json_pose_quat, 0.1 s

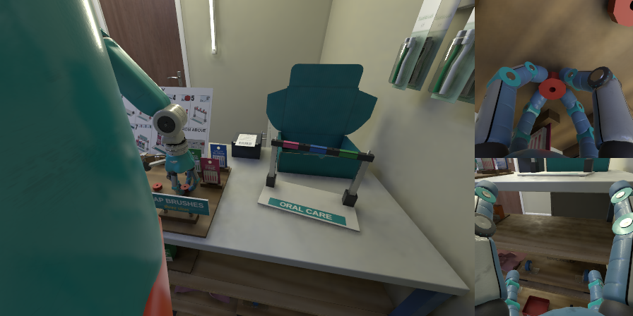R 301 -62 815, 48 88 5, 62 -30 -73, 126, tips 0 -73 123, 72 0 123, 0 72 123, -72 0 123. L 218 522 875, 1 0 -100, -69 72 -1, 22, tips 0 16 123, 18 0 122, 0 -19 122, -17 0 122. Base. Head 57 30. Camera 124 76 1226, 47 73 -50, 84 -54 0
{"right": {"position": [0.301, -0.062, 0.815], "rotation": [0.587, -0.683, -0.087, -0.426], "gripper": 0.126, "thumb": [0.000, -0.073, 0.123], "index": [0.072, 0.000, 0.123], "middle": [0.000, 0.072, 0.123], "ring": [-0.072, 0.000, 0.123]}, "left": {"position": [0.218, 0.522, 0.875], "rotation": [0.002, -0.374, 0.927, -0.003], "gripper": 0.022, "thumb": [0.000, 0.016, 0.123], "index": [0.018, 0.000, 0.122], "middle": [0.000, -0.019, 0.122], "ring": [-0.017, 0.000, 0.122]}, "base": [0.000, 0.000, 0.000], "head": [0.998, 0.527]}

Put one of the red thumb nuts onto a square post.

{"left": {"position": [0.218, 0.520, 0.890], "rotation": [0.002, -0.388, 0.922, -0.003], "gripper": 0.007, "thumb": [0.000, 0.002, 0.115], "index": [-0.002, 0.000, 0.112], "middle": [0.000, 0.001, 0.111], "ring": [0.001, 0.000, 0.112]}, "head": [0.996, 0.527]}
